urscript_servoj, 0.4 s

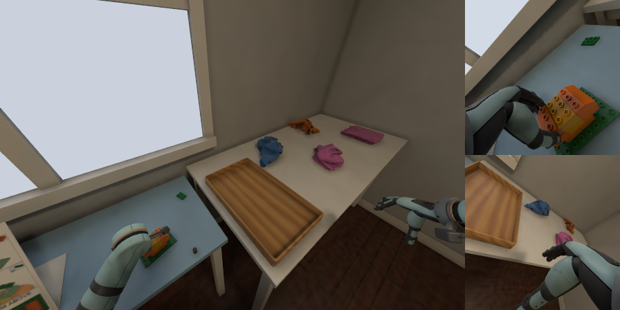R joints 3 144 -34 127 57 0 76, 379 -440 257, 0 0 -100, 100 0 0, 81, tips 13 -10 103, 18 89 104, 3 90 105. L joints 9 21 -9 120 31 -122 103, 424 309 64, 3 -3 -100, -66 -75 0, 41, tips 13 -11 104, 19 -65 105, 4 -65 105. Torso joints 246. Base. Head -1 28. Camera 148 -3 649, 82 -1 -58, -1 -100 0
servoj([0.0466, 2.5047, -0.5954, 2.2119, 0.9911, -0.0014, 1.3186]) # right
rq_move(0) # right
set_thumb([0.013, -0.010, 0.103]) # right
set_index([0.018, 0.089, 0.104]) # right
set_middle([0.003, 0.090, 0.105]) # right
servoj([0.1593, 0.3663, -0.1561, 2.0868, 0.5439, -2.1297, 1.8013]) # left
rq_move(124) # left
set_thumb([0.013, -0.011, 0.104]) # left
set_index([0.019, -0.065, 0.105]) # left
set_middle([0.004, -0.065, 0.105]) # left
set_torso([0.246])
set_base([0.000, 0.000, 0.0000])
set_head([-0.0142, 0.4910])

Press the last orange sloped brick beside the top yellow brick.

servoj([0.0350, 2.5072, -0.5829, 2.2083, 0.9943, -0.0019, 1.3217]) # right
servoj([0.1516, 0.3821, -0.1775, 2.0510, 0.5192, -2.0713, 1.8015]) # left
rq_move(170) # left
set_thumb([0.016, -0.044, 0.095]) # left
set_index([0.017, -0.042, 0.099]) # left
set_middle([0.004, -0.054, 0.102]) # left
set_base([0.000, 0.000, 0.0001])
